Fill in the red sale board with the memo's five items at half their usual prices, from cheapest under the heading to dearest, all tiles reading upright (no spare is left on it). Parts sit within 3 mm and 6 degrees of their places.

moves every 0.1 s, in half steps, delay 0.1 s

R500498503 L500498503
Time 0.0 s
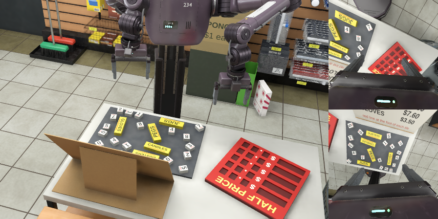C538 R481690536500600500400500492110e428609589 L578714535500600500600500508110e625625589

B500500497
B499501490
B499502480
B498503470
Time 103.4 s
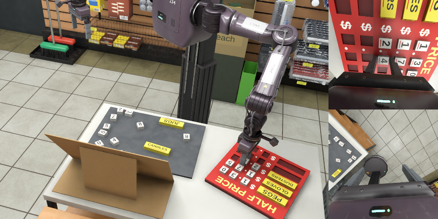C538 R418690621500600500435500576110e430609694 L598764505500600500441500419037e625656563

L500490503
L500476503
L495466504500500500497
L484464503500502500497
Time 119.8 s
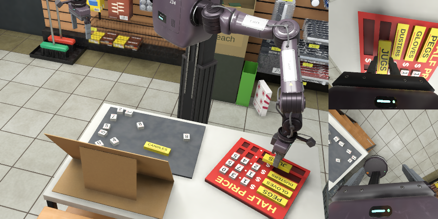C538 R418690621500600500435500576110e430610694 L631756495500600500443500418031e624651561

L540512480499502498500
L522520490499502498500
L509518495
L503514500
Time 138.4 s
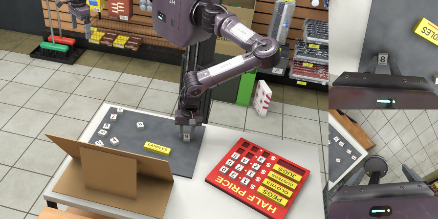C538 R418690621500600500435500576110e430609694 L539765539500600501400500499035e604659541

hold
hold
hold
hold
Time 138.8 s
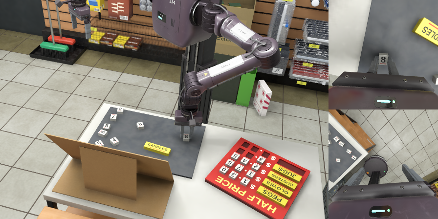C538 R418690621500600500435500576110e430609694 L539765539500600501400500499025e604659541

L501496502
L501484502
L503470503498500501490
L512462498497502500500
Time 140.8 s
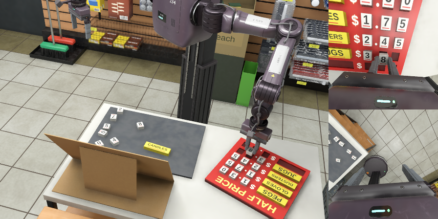C538 R418690621500600500435500576110e430609694 L604760515500600500418500558025e631654574

L501508504
L500502503
hold
hold
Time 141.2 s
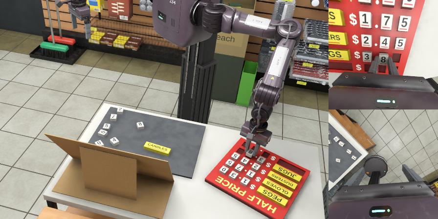C538 R418690621500600500435500576110e430609694 L605761515500600500419500559025e631654573

L500498503
hold
L501502504
L501506504
L501508502
L501510502
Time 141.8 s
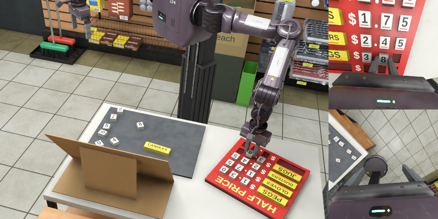C538 R418690621500600500435500576110e430609694 L605762515500600500419500558025e631654573

L500508503
L500506503
L500502503
hold
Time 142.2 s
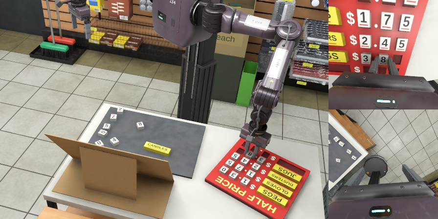C538 R418690621500600500435500576110e430609694 L605764515500600500419500558025e630655572

hold
L500500503500502500510
L500500503500502500506
hold
hold
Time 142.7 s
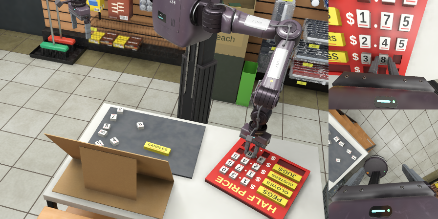C538 R418690621500600500435500576110e430609694 L605764515500600500419500559026e630654572

hold
hold
L500490503
L500476503e506504511
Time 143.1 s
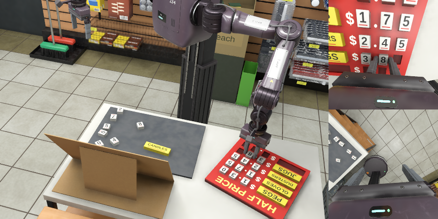C538 R418690621500600500435500576110e430609694 L605764515500600500419500559031e630654572

L495466504500500500510
L485464504
L464472503500502500500
L437486502500504500500
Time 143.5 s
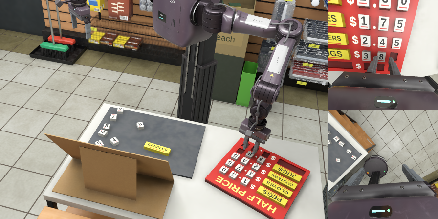C538 R418690621500600500435500576110e430609694 L602758516500600500419500559031e631654574

L410496503500506500500
L386498505500506500500e472514443
L374498507500506500500
L374498507500508500500
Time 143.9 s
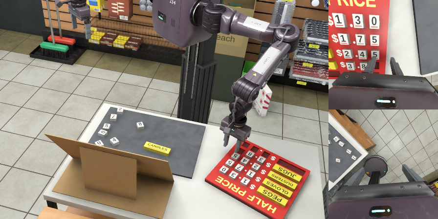C538 R418690621500600500435500576110e430609694 L580757516500600500422500563041e627656566

L374498507498508501500
L374498507498506501500
L373498508500508500500
L373498508500508500500
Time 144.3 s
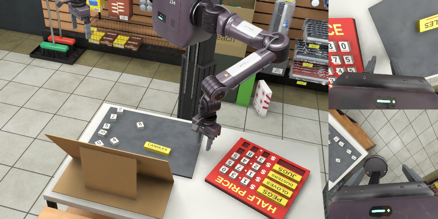C538 R418690621500600500435500576110e430609694 L552757517500600500426500567041e614657550

L373496508500508500500e399500430
L374496507500508500500e392496440
L373496505498506501500e384496450
L374498507498506501500e378502460
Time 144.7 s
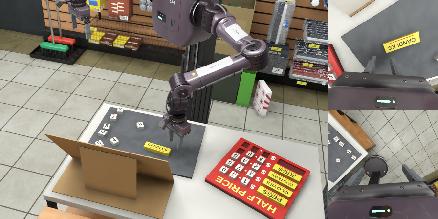C538 R418690621500600500435500576110e430609694 L523757518500600500430500571041e592658534

L374496507498508501500
L373498508500508500500
L374498507500508500500
L374498507498508501500
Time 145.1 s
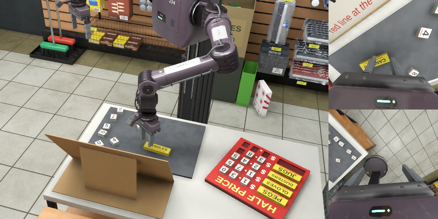C538 R418690621500600500435500576110e430609695 L494757519500600500434500575041e565658528

L375498508498508501500
L375496508501508502500
L384496506501506502500
L400498507498506501500
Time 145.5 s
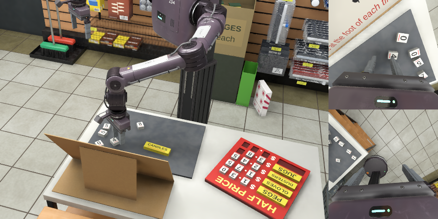C538 R418690621500600500435500576110e430609695 L466757521500600501439499579041e537660532

L423498506
L448498503498502501500
L470504501498502501500
L487510500
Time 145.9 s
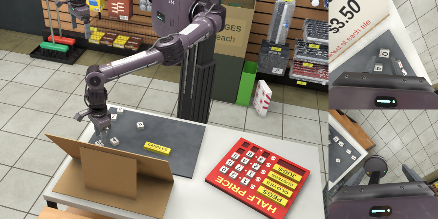C538 R417690621500600500435500576110e430609695 L449757521500600500441500581041e516663544

L497512500
L503510500
L504506502
hold
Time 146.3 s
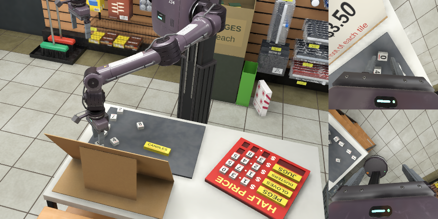C538 R418690621500600500435500576110e430609695 L448760521500600500441500581041e514664546

hold
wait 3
L507498499
hold
hold
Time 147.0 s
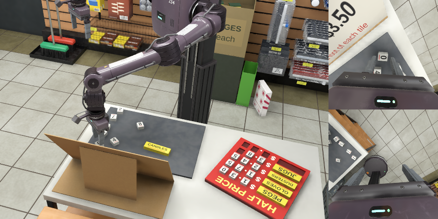C538 R417690621500600500435500576110e430609695 L449760521500600500441500581041e515664545

hold
L504506502
L506516501
L507520499
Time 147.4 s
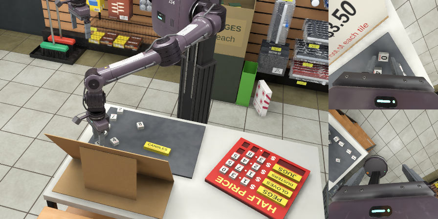C538 R418690621500600500435500576110e430609695 L449761521500600500441500581041e514665545

L506516501
L505512503
L504508502500500500483
L504502502
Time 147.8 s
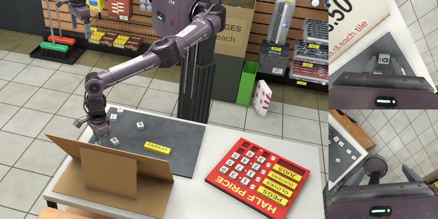C538 R417690621500600500435500576110e430609695 L449765521500600500441500581041e514667546

hold
hold
L504496502
L504484502
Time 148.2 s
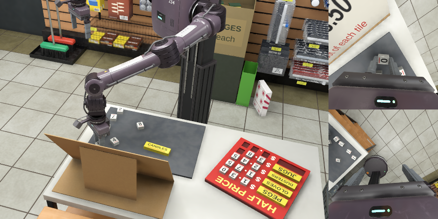C538 R418690621500600500435500576110e430609695 L449765520500600500441500581031e513668547

L505470503
L515460503500496500490
L532462502500490500500
L555470501501480502500
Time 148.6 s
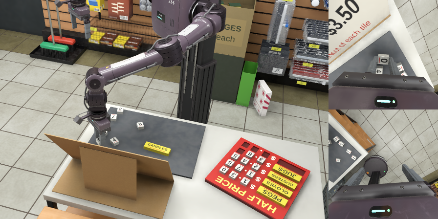C538 R417690621500600500435500576110e430609695 L451758521500600500439500579031e516664544

L584484502500470500500e583484453
L611492500500462500500e599480451
L628496502502456499500e614484459
L635500504503452500500
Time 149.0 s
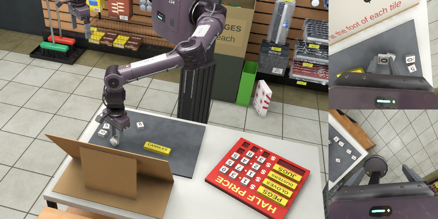C538 R418690621500600500435500576110e430609695 L471755520500600499421500562031e536659533

L635500504503450500500
L635500504502450499500
L632500504499452498500
L631500502500452500500
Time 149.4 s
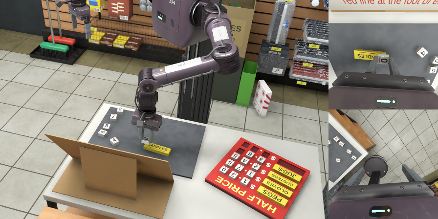C538 R418690621500600500435500576110e430609695 L505755521500600500403500523031e573659529

L632498504502452499500
L633498502502452499500
L632500504500452500500
L632500504500452500500
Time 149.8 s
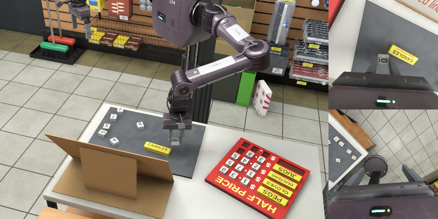C538 R418690621500600500435500576110e430609695 L531755521499600500401499490031e594659535

L632498504502452499500
L632498504502452499500
L632498504499452498500
L632498504499452498500e565490584
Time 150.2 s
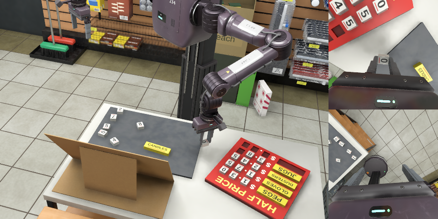C538 R418690621500600500435500576110e430609695 L560755521500600500411500454031e617656552

L629500503500452500500e554494582
L613500503500458500500e540494571
L595500503500464500500
L569506503500474497500
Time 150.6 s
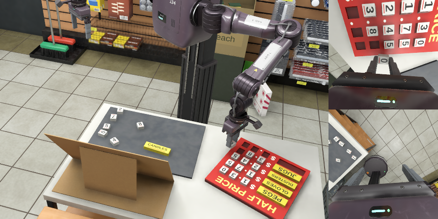C538 R418690621500600500435500576110e430610694 L587756521499600500432500426031e629653570

L545514502499484498500
L525520503500490500500
L511520501
L504514502
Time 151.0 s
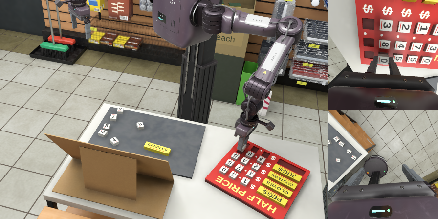C538 R418690621500600500435500576110e430610694 L596759521500600500442500419031e631652575

L501508502
hold
hold
hold
L500498503
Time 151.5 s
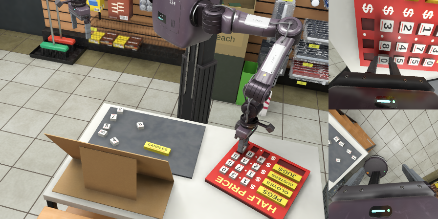C538 R418690621500600500435500576110e430610694 L597761521500600500442500419031e631653574

hold
L495498504
hold
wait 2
L500502503
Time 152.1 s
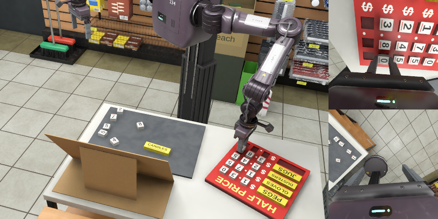C538 R418690621500600500435500576110e430610694 L596761521500600500442500419031e631653574

L500506503
L501508502
L501508502
L501508504
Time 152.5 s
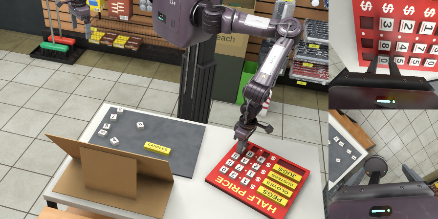C538 R418690621500600500435500576110e430610694 L596763521500600500442500419031e630653573

L501506504
L500502503
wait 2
L500500503500500500510
L500500503500500500506
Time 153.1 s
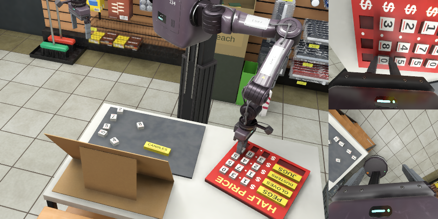C538 R418690621500600500435500576110e430610694 L596764521500600500442500419031e630653572

hold
hold
L500490503
L500476503e505504509
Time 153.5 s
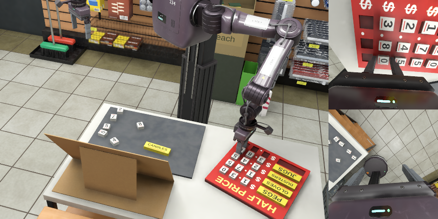C538 R418690621500600500435500576110e430610694 L596764522500600500442500419037e630653572

L496466501500504500504
L488464502498512501500
L473474501500528500500
L452488501500546500500
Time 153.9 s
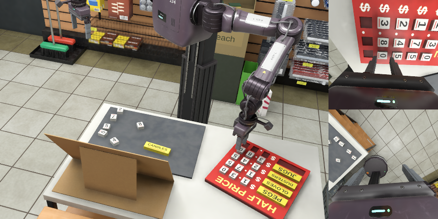C538 R418690621500600500435500576110e430609694 L593757521500600500433500426038e631652574

L430496500500564500500e480502457
L415498500500580500500e470510444
L403498498500590500500e463510435
L400498501500592500500e459510433
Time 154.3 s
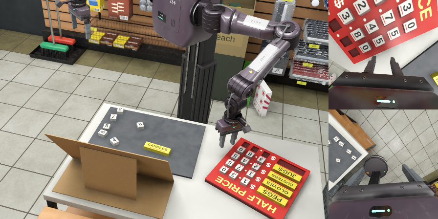C538 R418690621500600500435500576110e430610694 L574757521500600500403500476041e625653562

L402498500498594501500e450512432
L402498500498594501500
L403498501500592500500
L402498500500592500500
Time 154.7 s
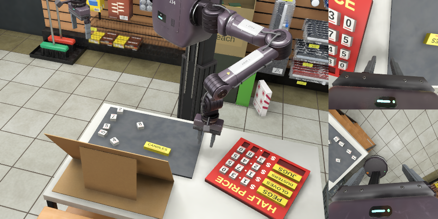C538 R418690621500600500435500576110e430609694 L555757520500600500408500539041e616655552

L403498498500592500500
L405498500500592500500
L403498498498592501500
L402496500498592501500e412508455
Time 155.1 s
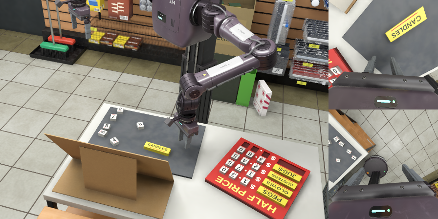C538 R418690621500600500435500576110e430609694 L533757520500600500457500590041e601659539

L408496500500586500500
L422496499500574500500
L440498502500558500500
L458498503498540501500
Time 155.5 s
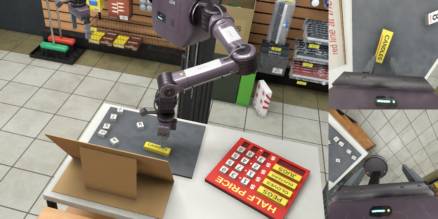C538 R418690621500600500435500576110e430609695 L514757519500600500517500598041e583661531

L476504502498526501500
L490512500500514500500
L497514503
L498508501
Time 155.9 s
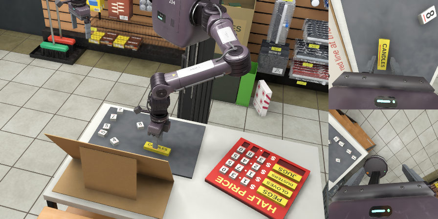C538 R418690621500600500435500576110e430609695 L509759519500600500534500594041e576661530

L501504502
hold
hold
hold
hold
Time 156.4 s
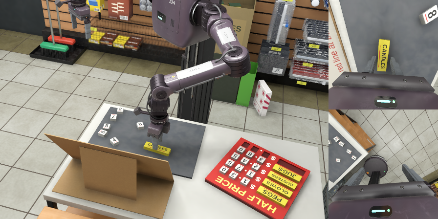C538 R418690621500600500435500576110e430609695 L509760519500600500534500594041e576662530

hold
hold
L501498502
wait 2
L500506500
L500514500
L501518502
L501518502
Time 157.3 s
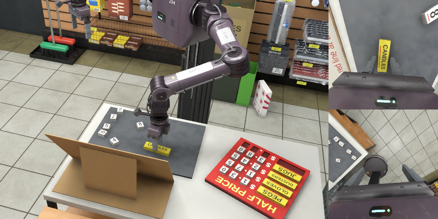C538 R418690621500600500435500576110e430609695 L509762519500600500534500594041e575663530

L500514503
L500506503498502501483
hold
hold
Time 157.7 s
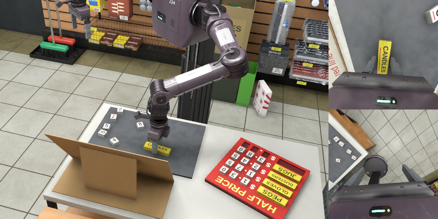C538 R418690621500600500435500576110e430609695 L509765519500600500535500594041e575664530

hold
hold
L501484502
L503470503500498500500
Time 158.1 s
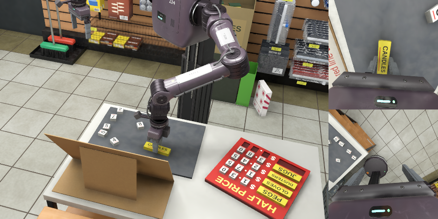C538 R418690621500600500435500576110e430609695 L509765519500600500535500594031e575663530

L511462501500492500490
L524460498500486500500
L549470497500472500500
L573484492500456500500
